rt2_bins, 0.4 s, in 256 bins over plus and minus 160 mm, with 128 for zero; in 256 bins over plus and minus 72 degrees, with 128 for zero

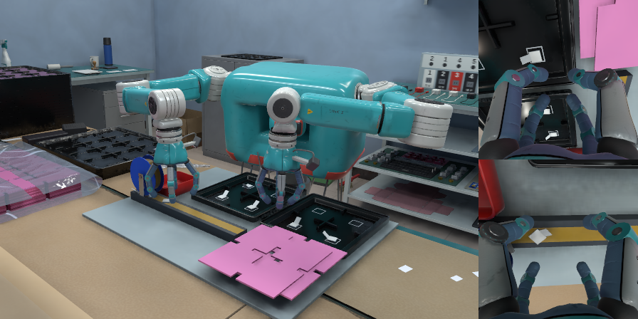R 527 -90 814, 1 7 -100, 81 58 5, 77, tips 0 -45 123, 46 0 124, 0 45 123, -46 0 123. L 467 164 834, -1 0 -100, 89 46 -1, 36, tips 0 25 123, 25 0 123, 0 -25 123, -24 0 123. Base. Camera 1293 535 1219, -82 -48 -31, -51 86 2

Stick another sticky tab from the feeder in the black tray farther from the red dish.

0 129 129 105 128 128 127 101 128 130 128 126 128 128 128 126 128 130 128 128 128 128 128 128 128 128 181 128 128 128 128 128 128 128 128 128 128 128 128 128 128 128
